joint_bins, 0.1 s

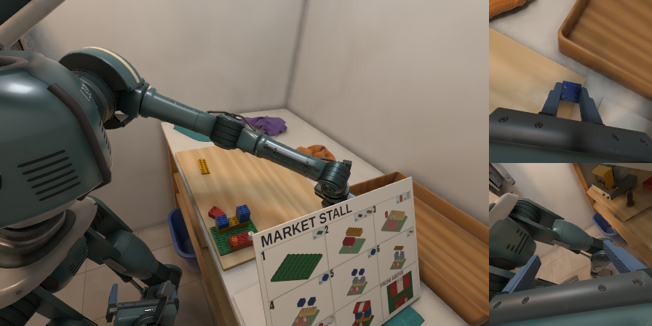R joints 3 37 -43 109 -86 75 -67, 191 -40 781, -48 77 -42, 87 36 -35, 110. L joints 69 10 -67 39 30 -76 -103, 700 230 863, 40 39 -83, 72 -70 1, 30. Torso joints 394. Base. Camera 413 -305 1361, -2 82 -57, 99 8 8

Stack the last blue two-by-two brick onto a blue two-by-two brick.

128 128 128 128 128 128 128 255 128 128 128 128 128 128 128 0 128 128 128 128
